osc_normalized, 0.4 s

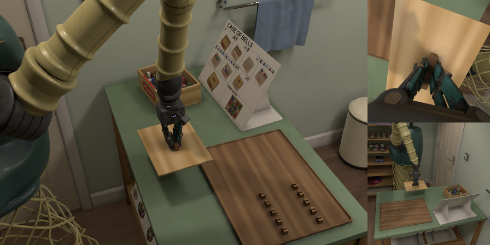R 513 -248 159, 0 -1 -100, -93 36 0, 16. Base. Camera -190 -1130 1125, 51 59 -62, 74 -67 -4

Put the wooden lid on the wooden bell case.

[0.295, 0.519, 0.003, 0.001, -0.001, 0.041, 0.99, 0.000, 0.000, 0.000]
